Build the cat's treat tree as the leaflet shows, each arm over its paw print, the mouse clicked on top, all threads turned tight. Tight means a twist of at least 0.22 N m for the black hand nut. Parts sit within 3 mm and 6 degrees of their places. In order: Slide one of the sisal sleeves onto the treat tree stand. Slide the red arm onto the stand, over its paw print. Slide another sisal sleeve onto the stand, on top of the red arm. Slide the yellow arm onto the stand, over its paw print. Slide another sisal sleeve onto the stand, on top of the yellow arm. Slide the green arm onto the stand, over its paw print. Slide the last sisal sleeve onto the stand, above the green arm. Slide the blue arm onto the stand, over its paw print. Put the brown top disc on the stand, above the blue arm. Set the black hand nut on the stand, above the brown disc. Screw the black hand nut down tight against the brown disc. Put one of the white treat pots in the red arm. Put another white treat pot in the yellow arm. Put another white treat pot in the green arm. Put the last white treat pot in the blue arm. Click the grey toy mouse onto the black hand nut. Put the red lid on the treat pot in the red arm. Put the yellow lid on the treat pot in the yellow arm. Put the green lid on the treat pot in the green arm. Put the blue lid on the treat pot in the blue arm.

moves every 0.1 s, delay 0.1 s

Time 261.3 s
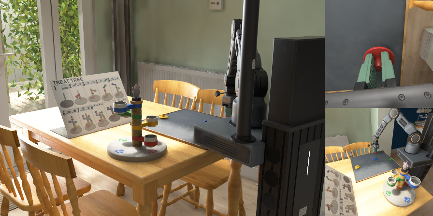C514 R591629721500600500565500576013e589512664

R477459467499492500500
R472470459499488500500
R468481453499486500500
R466489450499484500500
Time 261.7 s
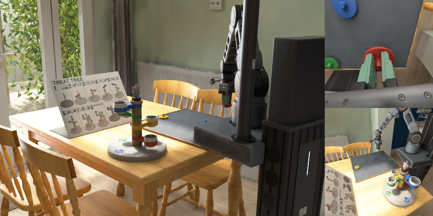C514 R580613705500600501553499585013e584499646

R465493449499481500500
R465495449499480501500
R464495449499480501500
R462495450500480500500
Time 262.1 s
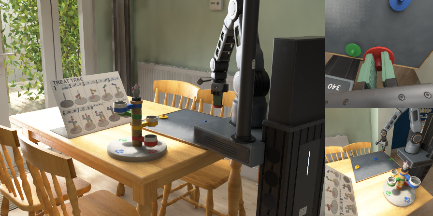C514 R565610683500600500527500596013e581493630

R462495452500481500500
R461495453499480501500
R459495453499480501500
R458495454499480500500
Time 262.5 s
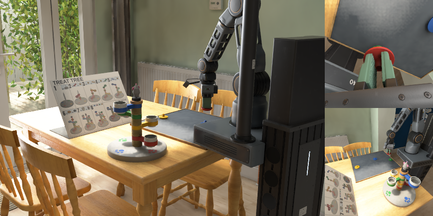C514 R548607662501600501497499600013e580491619

R457494455499480500500
R456494457499481501500
R455495458498481501500
R454495459498480500500
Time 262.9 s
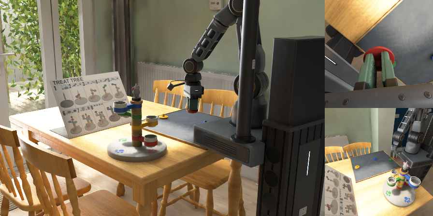C514 R529605643501600501468499595013e576491615

R452495459499480500500
R452495460499482501500
R452496460499484501500
R452502461499487501500
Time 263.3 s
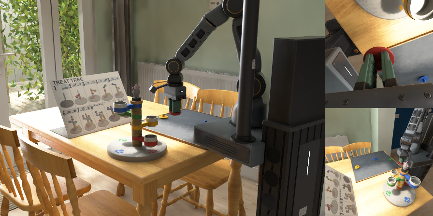C514 R509602625501600501443500582013e566493613

R454510462500490500500
R462523469500494500500
R473533478499496501500
R485531488
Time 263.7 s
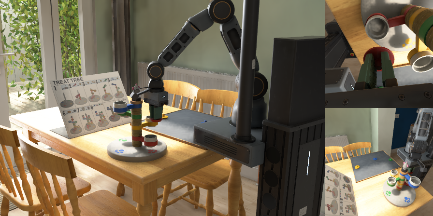C514 R491609610501600501433500574013e549500609

R494523495
R499512499
hold
R500501500
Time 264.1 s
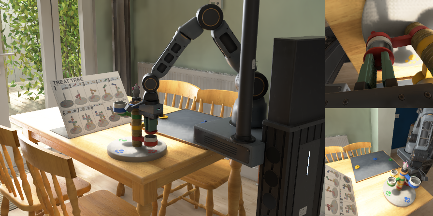C514 R488617608500600500432500573013e544503609

hold
hold
hold
R500506500
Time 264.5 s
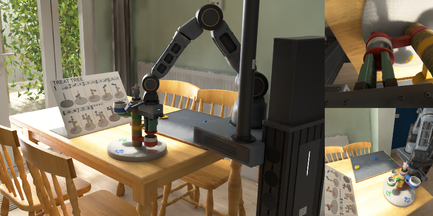C514 R488618608500600500432500573013e544503609

R499513501501500499500
R499513501
R500509500500500500523
R500504500
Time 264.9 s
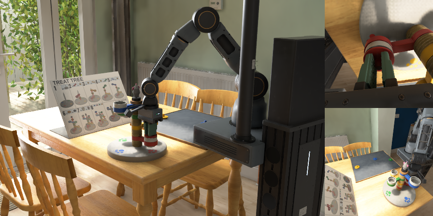C514 R488622608501600501432500573013e541506609

hold
hold
hold
hold
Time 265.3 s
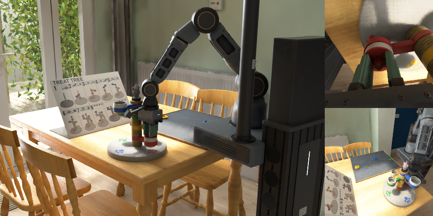C514 R488623608501600501432500573034e540506609

hold
hold
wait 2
R500491500
R500479500
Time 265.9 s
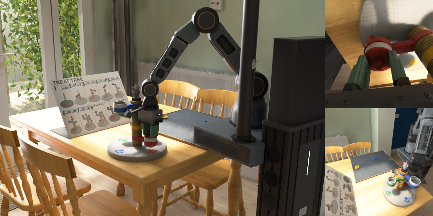C514 R488621608501600501432500573036e541505609

R501464501
R501452502500501500500
R502445504500504501500
R504442507499506501500
